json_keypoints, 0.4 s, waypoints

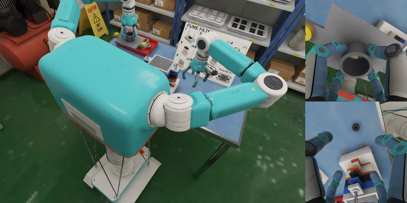R 392 -203 219, 1 1 -100, -49 87 0, 88, tips 0 -55 124, 47 0 124, 0 46 123, -44 0 123. L 388 210 290, 0 -1 -100, 99 -16 0, 43, tips 0 27 123, 28 0 122, 0 -29 122, -28 0 122. Base. Camera -269 -366 836, 53 31 -79, 58 -81 6
{"right": {"points": [391.4, -203.7, 339.2, 418.7, -249.4, 218.9, 366.0, -155.7, 219.5], "thumb": [0.0, -55.2, 123.7], "index": [47.1, 0.0, 123.5], "middle": [0.0, 45.8, 123.2], "ring": [-44.4, 0.0, 123.3]}, "left": {"points": [387.8, 210.8, 409.8, 419.0, 205.3, 290.0, 357.3, 215.1, 289.7], "thumb": [0.0, 27.3, 122.5], "index": [27.8, 0.0, 122.2], "middle": [0.0, -28.7, 122.5], "ring": [-28.3, 0.0, 122.3]}, "base": [0.0, 0.0, 0.000]}

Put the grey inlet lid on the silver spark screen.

{"right": {"points": [391.3, -209.8, 237.2, 424.8, -229.2, 117.2, 358.7, -188.8, 117.2], "thumb": [0.0, -40.2, 123.8], "index": [32.0, 0.0, 123.5], "middle": [0.0, 30.4, 123.3], "ring": [-29.6, 0.0, 123.3]}, "left": {"points": [400.3, 121.5, 412.2, 424.0, 117.2, 292.2, 376.7, 124.7, 292.2], "thumb": [0.0, 12.5, 116.3], "index": [6.0, 0.0, 113.0], "middle": [0.0, -6.3, 112.8], "ring": [-7.0, 0.0, 113.2]}, "base": [0.2, 0.0, 0.000]}
